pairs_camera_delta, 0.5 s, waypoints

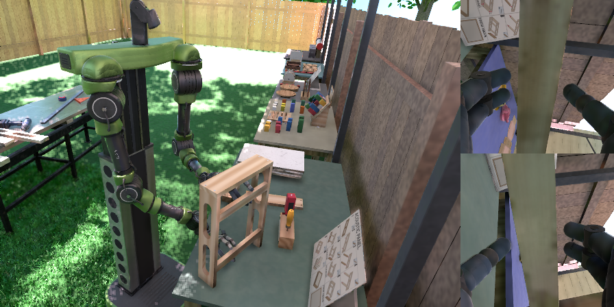R 7 429 1329, 75 22 -63, -5 -93 -38, 54, tips 0 -36 145, 12 35 146, -12 35 146. L 75 172 1263, 73 46 -50, 16 -83 -54, 54, tips 0 36 145, 12 -35 147, -12 -36 147. Base. Camera 1867, 6 -89 -46

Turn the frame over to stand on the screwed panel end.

R: position x=+2 y=+0 z=-1 rotation rx=+0.7 ry=-0.1 rz=+0.0 grip=-16 thumb thumb_x=+0 thumb_y=+10 thumb_z=+0 index index_x=+0 index_y=-10 index_z=+0 middle middle_x=+0 middle_y=-10 middle_z=+0 | L: position x=+2 y=+1 z=-1 rotation rx=+0.0 ry=-0.4 rz=+0.1 grip=-17 thumb thumb_x=+0 thumb_y=-10 thumb_z=+0 index index_x=+0 index_y=+10 index_z=+0 middle middle_x=+0 middle_y=+10 middle_z=+0 | base forward=+0 left=+0 turn_left=+0.0
